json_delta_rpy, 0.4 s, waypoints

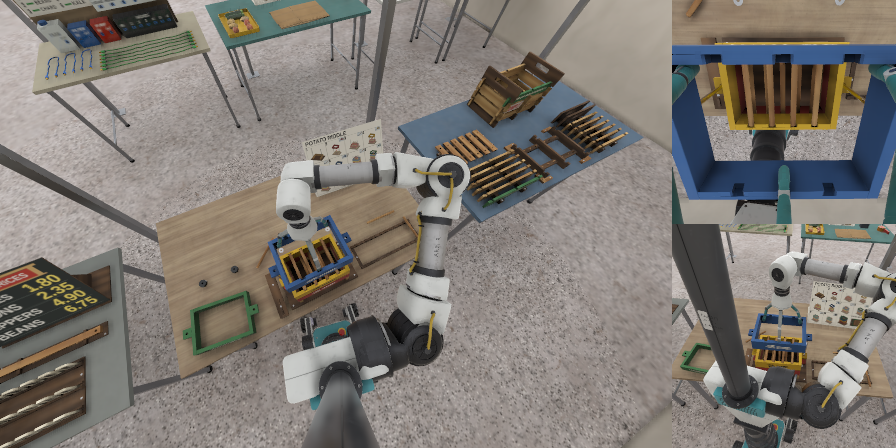R 380 2 316, -2 0 -100, -32 -95 1, 175, tips 0 -103 196, 90 52 196, -73 42 202. Base. Camera 97 -21 1052, 42 -11 -90, -26 -97 0

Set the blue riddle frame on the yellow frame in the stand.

{"arm": {"position": {"x": 0.1, "y": 0.6, "z": -32.6}, "rotation": {"roll": -0.4, "pitch": 0.2, "yaw": 0.0}, "thumb": {"thumb_x": 0.0, "thumb_y": -11.0, "thumb_z": -4.8}, "index": {"index_x": 20.5, "index_y": -4.0, "index_z": -8.0}, "middle": {"middle_x": -48.9, "middle_y": 28.9, "middle_z": -28.9}}, "base": {"forward": 0.0, "left": -0.2, "turn_left": 0.0}}
